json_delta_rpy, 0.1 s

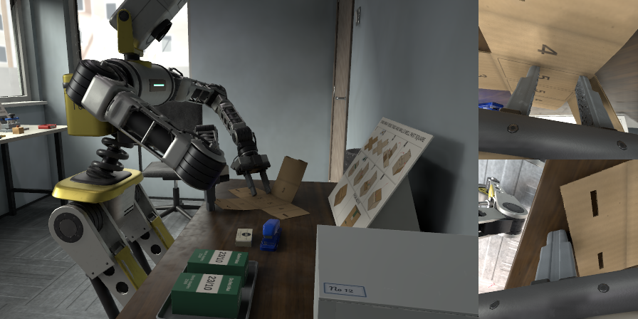R 246 23 13, 4 4 -100, 80 60 5, 0. L 376 191 17, 37 -47 -80, 79 61 0, 44. Base. Camera 496 -993 363, -16 97 -20, 99 16 0

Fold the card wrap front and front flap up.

{"right": {"position": {"x": 0.9, "y": 0.4, "z": 1.1}, "rotation": {"roll": 1.6, "pitch": -1.4, "yaw": 0.0}}}
